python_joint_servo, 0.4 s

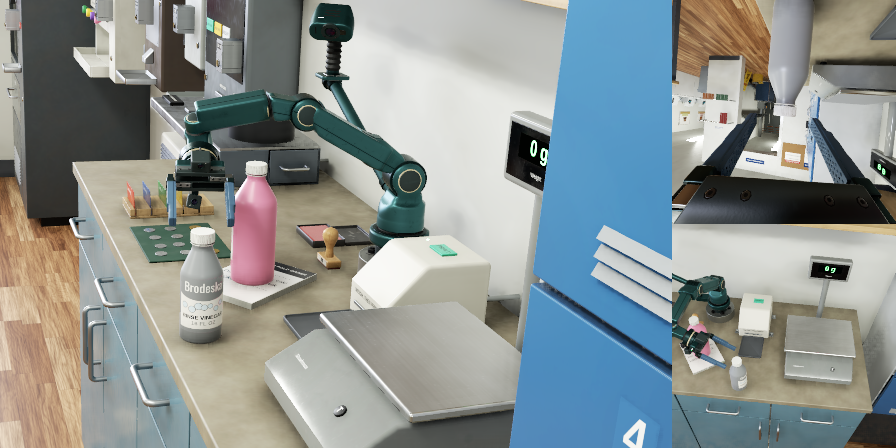R joints 8 53 48 71 83 -100, 421 146 190, 19 92 -34, -98 20 0, 80. Camera 798 1643 680, -36 -88 -30, -93 36 6
arm.servo_j([0.144, 0.929, 0.844, 1.243, 1.445, -1.743])
arm.gripper.move(0.080)

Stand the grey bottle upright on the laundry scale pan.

arm.servo_j([0.020, 1.000, 0.819, 1.272, 1.316, -1.749])
